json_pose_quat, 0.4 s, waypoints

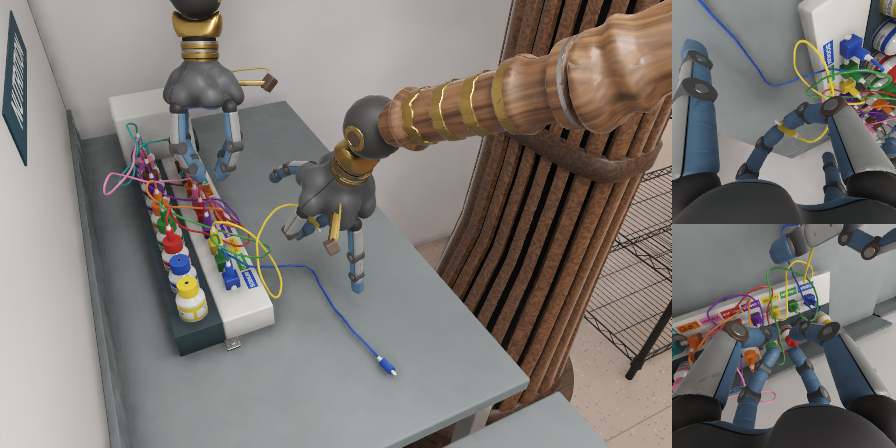R 664 -129 1074, 16 28 -95, 88 40 27, 28, tips 0 -24 179, 24 0 179, 0 24 179, -24 0 179. L 540 14 994, 9 -46 -88, 98 19 -1, 6, tips 0 12 162, 128 0 172, 0 -13 161, -116 0 177. Base. Camera 861 628 1562, -40 -67 -63, -86 51 1
{"right": {"position": [0.664, -0.129, 1.074], "rotation": [0.005, -0.525, -0.835, -0.164], "gripper": 0.028, "thumb": [0.000, -0.024, 0.179], "index": [0.024, 0.000, 0.179], "middle": [0.000, 0.024, 0.179], "ring": [-0.024, 0.000, 0.179]}, "left": {"position": [0.540, 0.014, 0.994], "rotation": [0.186, 0.615, 0.750, -0.157], "gripper": 0.006, "thumb": [0.000, 0.012, 0.162], "index": [0.128, 0.000, 0.172], "middle": [0.000, -0.013, 0.161], "ring": [-0.116, 0.000, 0.177]}, "base": [0.000, 0.000, 0.000]}

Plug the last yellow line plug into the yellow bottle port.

{"right": {"position": [0.632, -0.119, 1.077], "rotation": [0.017, -0.556, -0.800, -0.224], "index": [0.025, 0.000, 0.179]}, "left": {"position": [0.563, 0.031, 1.012], "rotation": [0.201, 0.669, 0.685, -0.209], "gripper": 0.000, "thumb": [0.000, -0.005, 0.147], "index": [0.129, 0.000, 0.171], "middle": [-0.001, 0.012, 0.140]}}
